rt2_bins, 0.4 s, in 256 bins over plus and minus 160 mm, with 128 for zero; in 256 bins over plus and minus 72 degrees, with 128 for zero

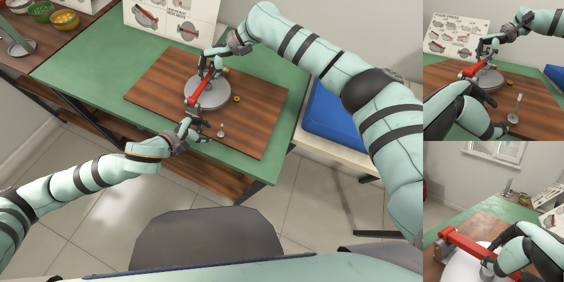R 566 -31 87, -38 28 -88, 51 86 5, 3, tips 14 28 103, 14 51 104, 5 38 53. L 401 -25 46, 3 -81 -59, -100 -4 0, 18, tips 13 -18 104, 13 -61 105, 5 -37 62. Base. Head -5 54. Camera 153 -6 503, 43 -5 -90, -8 -100 2

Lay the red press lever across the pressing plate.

0 128 128 120 127 128 127 255 128 128 128 128 128 128 128 128 128 128 128 128 128 128 128 199 128 128 128 128 128 128 128 128 128 128 128 128 128 128
